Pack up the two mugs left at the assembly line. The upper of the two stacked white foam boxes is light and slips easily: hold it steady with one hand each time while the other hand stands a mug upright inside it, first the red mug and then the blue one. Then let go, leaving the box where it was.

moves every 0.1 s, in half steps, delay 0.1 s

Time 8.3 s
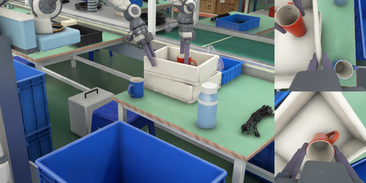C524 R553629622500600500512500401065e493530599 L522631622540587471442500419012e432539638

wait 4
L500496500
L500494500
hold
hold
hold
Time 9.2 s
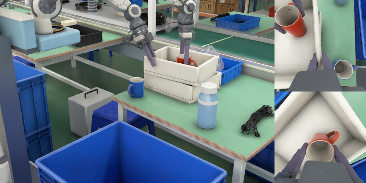C524 R553629622500600500512500401065e493530599 L521631622540587471441500419012e432539638

R500498500
hold
hold
R500500500
hold
R500498500
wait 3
R500500500500500500515
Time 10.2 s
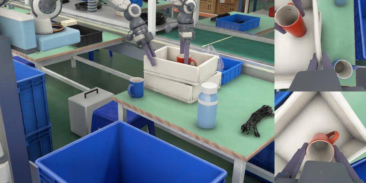C524 R553629622500600500512500401065e493529599 L522631622540587471441500419012e432539638

hold
hold
R500500500
R500498500
R500484500
R498466500 L500500500500500498540
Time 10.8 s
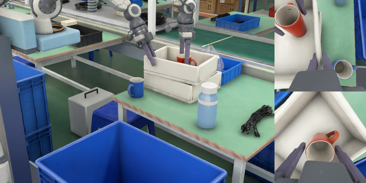C524 R553628622500600500512500401080e493529599 L522631622540587471441500419012e432539638

R494440499 L500500500500500498540
R486422498500496500500 L500496502500500500540
R464422496500486500500 L495478503500500500511
R439436491500474500500 L490454508
R417458487500462500500 L483428515
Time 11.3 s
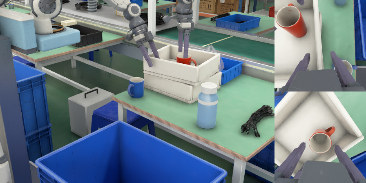C524 R547615621501600500520500402080e488517598 L521627622541587471442500419056e432536638

R407476486500456500500 L473416528
R403490487500452500500 L456420553
R401496486500452500500 L437434580
R401500486500452502500 L425450602
R399502486500452502500 L420464608
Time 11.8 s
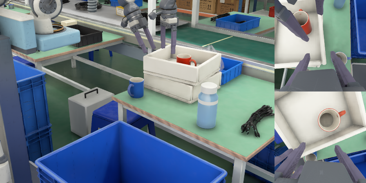C524 R531613618501600500547500412080e479502596 L513614633541586471442500419056e426518644

R401508486500450502500 L430474595
R401516486500450500500 L444482573
R407526486500450500500 L466490545
R411540486500452500500 L482496523
R417562487500456500500
